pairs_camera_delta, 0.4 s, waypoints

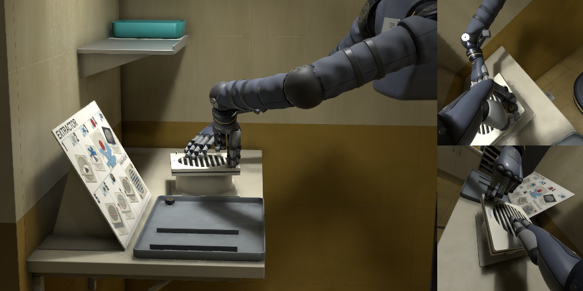R -9 54 2151, -4 100 1, -53 -1 -85, 29, tips 56 104 74, 27 143 97, 4 153 102, -18 145 97, -40 123 85. L 38 42 1983, 0 98 22, -11 22 -97, 17, tips 19 -30 124, 25 -62 126, 4 -60 125, -10 -43 56, -22 -42 51. Camera 563, 1 -98 -21

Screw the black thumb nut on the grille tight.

R: position x=+3 y=+8 z=+4 rotation rx=+2.1 ry=+0.6 rz=-2.2 grip=-15 thumb thumb_x=+0 thumb_y=+0 thumb_z=+0 index index_x=+0 index_y=+0 index_z=+0 middle middle_x=-3 middle_y=-16 middle_z=+14 ring ring_x=+0 ring_y=-2 ring_z=+2 little little_x=+0 little_y=+0 little_z=+1 | L: position x=+0 y=+1 z=+0 rotation rx=-0.2 ry=+0.2 rz=-0.1 grip=+18 thumb thumb_x=-2 thumb_y=+11 thumb_z=+0 index index_x=+0 index_y=-11 index_z=-1 middle middle_x=+1 middle_y=-13 middle_z=+0 ring ring_x=+0 ring_y=+0 ring_z=+3 little little_x=+1 little_y=+1 little_z=+1
